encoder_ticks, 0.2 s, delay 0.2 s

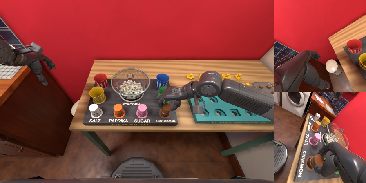R joints 58 60 -70 123 78 -54 -9, 360 -145 980, 0 0 -100, 39 92 0, 34, tips 15 21 124, 23 70 125, 6 70 125, -10 43 56, -22 41 51. L joints 32 58 -6 114 51 -96 30, 451 400 1109, 0 0 -100, -99 -17 0, 86, tips 15 3 125, 24 -98 125, 6 -97 125, -10 -40 66, -21 -39 59. Torso joints 386. Base. Head 0 52. Camera 67 1 1471, 62 0 -78, 0 -100 0
2704,2736,1247,3448,2933,1431,1945,34,15,21,124,23,70,125,6,70,125,-10,43,56,-22,41,51,2415,2705,1981,3340,2629,956,2394,86,15,3,125,24,-98,125,6,-97,125,-10,-40,66,-21,-39,59,386,0,0,2048,2048,2635

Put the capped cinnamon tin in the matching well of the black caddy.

2700,2734,1245,3445,2928,1435,1943,19,16,34,122,22,63,123,6,64,123,-11,43,56,-21,41,50,2422,2702,1983,3334,2632,953,2398,79,15,-2,124,24,-91,125,6,-92,125,-10,-40,66,-21,-39,59,386,0,0,2048,2048,2635
